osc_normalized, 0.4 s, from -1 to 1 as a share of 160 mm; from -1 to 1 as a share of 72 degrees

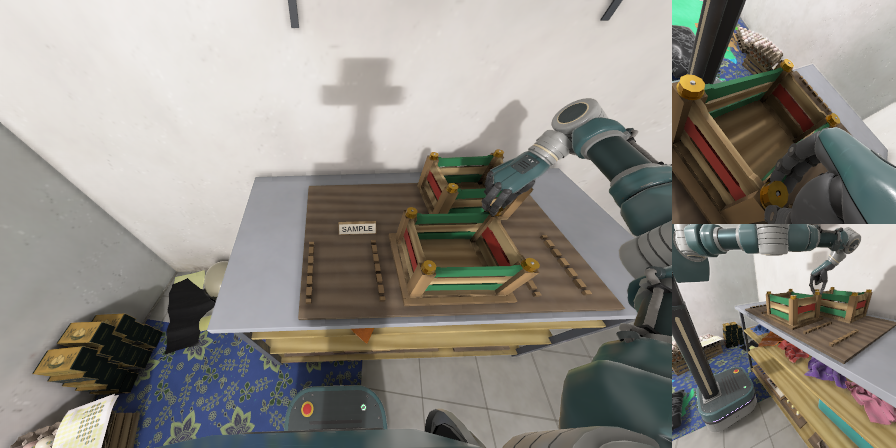R 511 -438 965, 0 0 -100, -34 94 0, 18, tips 14 26 125, 24 60 125, 6 58 125, -10 43 56, -22 42 50. Base. Camera 119 -21 1390, 64 -1 -77, -2 -100 -1

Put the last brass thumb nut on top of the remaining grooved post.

[0.004, -0.003, 0.001, 0.003, 0.001, -0.164, 0.94, -0.004, -0.007, 0.002, -0.003, 0.008, 0.004, 0.001, 0.005, 0.006, 0.000, 0.000, 0.000, 0.000, 0.000, 0.000, 0.000, 0.000, 0.000]
